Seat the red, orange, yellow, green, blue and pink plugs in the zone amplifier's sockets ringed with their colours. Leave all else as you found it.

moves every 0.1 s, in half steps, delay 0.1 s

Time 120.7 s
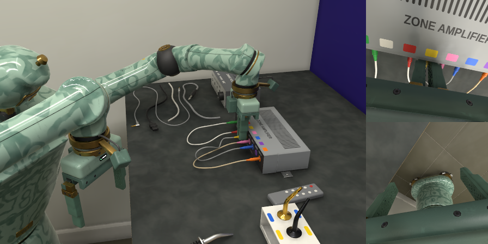C529 R457621389500600499451499413110e403579344 L537634474500600500516500401006e486595524

L494498500
hold
L496498499500500503500
hold
hold
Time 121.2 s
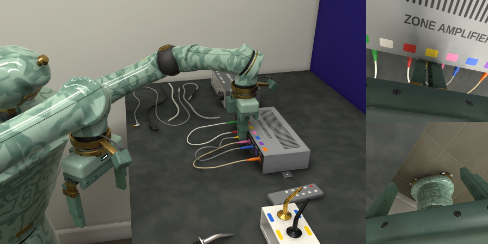C529 R457621389500600499451499413110e403579344 L537634474500600500516500401006e486595524

L500498500
L504498501
L506498502
hold
L504498501
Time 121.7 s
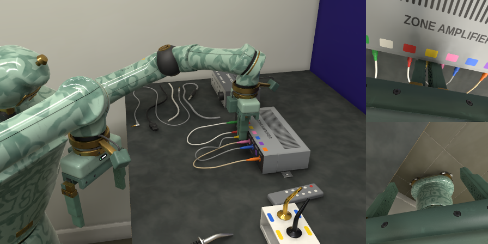C529 R457621389500600499451499413110e403579344 L537634474499600500516500401006e486595523

L500498500
hold
hold
hold
L500498500500500497513
hold
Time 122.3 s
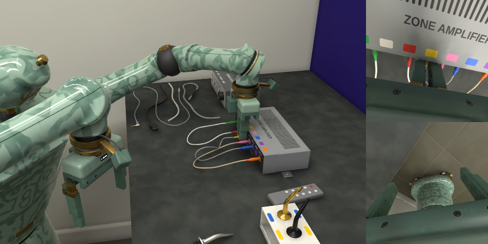C529 R457621389500600499451499413110e403579344 L537634474499600500516500401006e486595524

hold
hold
L499488502
L499470502
L493454499
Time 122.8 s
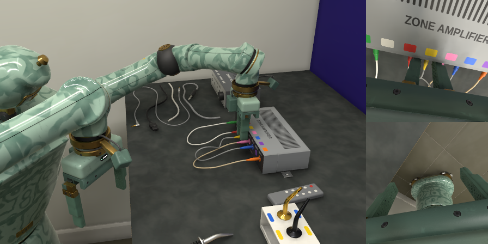C529 R457621389500600499451499413110e403579344 L537633474500600500516500401019e486595524

L481446497500500500503
L463446495
L445450491
L444460492
L458472494e481470510
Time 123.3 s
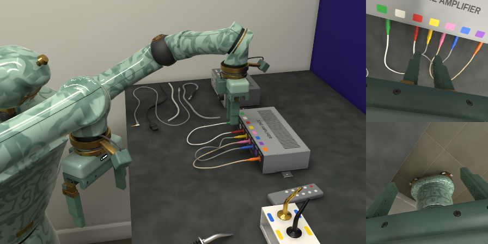C529 R457621389500600499451499413110e403579344 L528619473501600500516500401022e483587525

L474484497e483472504
hold
hold
hold
hold
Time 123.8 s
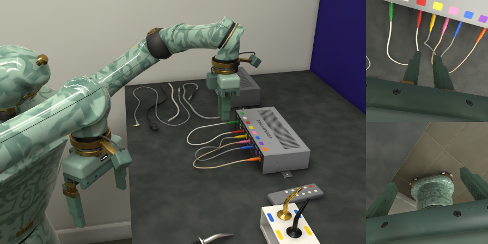C529 R457621389500600499451499413110e403579344 L524617472500600500516500401022e479582526

L497498500
hold
hold
hold
hold
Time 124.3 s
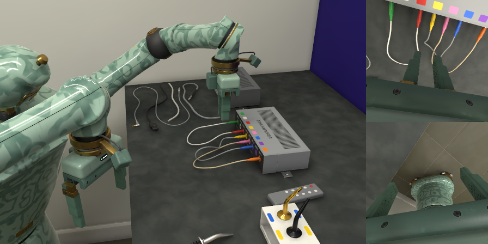C529 R457621389500600499451499413110e403579344 L523616472500600500516500401022e479582526

hold
hold
hold
hold
hold
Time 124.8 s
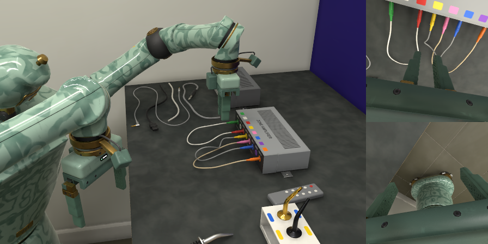C529 R457621389500600499451499413110e403579344 L523616472500600500516500401022e479582526

done
